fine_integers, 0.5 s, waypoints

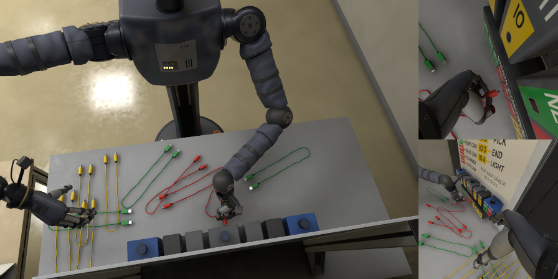R 493 -350 296, -28 37 -88, 79 61 0, 96, tips 15 -12 123, 21 106 124, 4 106 125, -13 107 122, -28 104 102. L 584 85 46, 45 -50 -74, 5 -81 58, 3, tips 18 -34 106, 18 -58 108, 6 -45 63, -10 -42 56, -22 -42 51. Base. Camera 709 6 1108, -40 7 -91, 15 99 1
49325,-35030,29579,-11853,-24150,-2971,9600,1495,-1204,12306,2109,10565,12424,397,10633,12532,-1253,10669,12163,-2814,10436,10223,58361,8468,4645,24761,2508,5698,305,1804,-3374,10577,1836,-5826,10775,639,-4533,6271,-997,-4223,5628,-2177,-4184,5123,0,0,0

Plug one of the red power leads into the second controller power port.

49304,-34976,29616,-11850,-24147,-2968,9600,1492,-1200,12307,2112,10562,12425,393,10631,12533,-1256,10666,12164,-2816,10434,10224,58845,8487,3863,24732,2390,5808,0,1898,-4434,10028,2048,-4638,10142,641,-4457,6236,-1043,-4173,5681,-2142,-4184,5120,-1,1,0
